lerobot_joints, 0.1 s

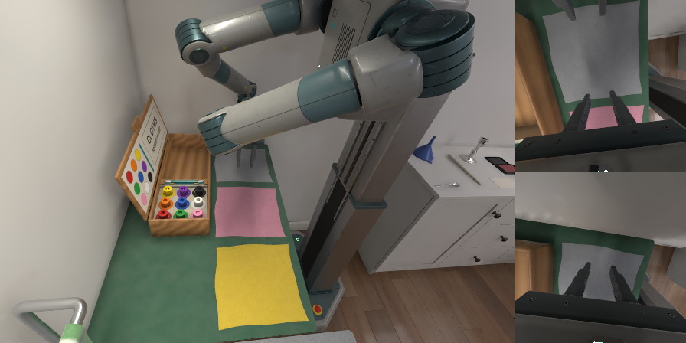R joints 77 -9 147 124 -37 -56 -50, 293 -376 858, 0 0 -100, -100 0 0, 46. L joints 56 -14 -115 90 56 -77 25, 293 -198 860, 0 0 -100, -100 0 0, 46. Torso joints 938. Camera 429 639 1546, -17 -74 -65, -98 13 12
{"right_j1.pos": 76.6, "right_j2.pos": -9.2, "right_j3.pos": 147.0, "right_j4.pos": 124.5, "right_j5.pos": -36.6, "right_j6.pos": -56.0, "right_j7.pos": -50.2, "right_grip.pos": 36, "left_j1.pos": 55.9, "left_j2.pos": -13.8, "left_j3.pos": -114.5, "left_j4.pos": 89.9, "left_j5.pos": 55.9, "left_j6.pos": -77.1, "left_j7.pos": 25.0, "left_grip.pos": 36, "t1.pos": 938.2}

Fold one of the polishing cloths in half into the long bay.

{"right_j1.pos": 76.4, "right_j2.pos": -9.1, "right_j3.pos": 147.1, "right_j4.pos": 124.1, "right_j5.pos": -36.7, "right_j6.pos": -55.9, "right_j7.pos": -50.1, "right_grip.pos": 36, "left_j1.pos": 55.7, "left_j2.pos": -13.8, "left_j3.pos": -114.7, "left_j4.pos": 89.6, "left_j5.pos": 55.8, "left_j6.pos": -76.9, "left_j7.pos": 24.9, "left_grip.pos": 36, "t1.pos": 938.1}
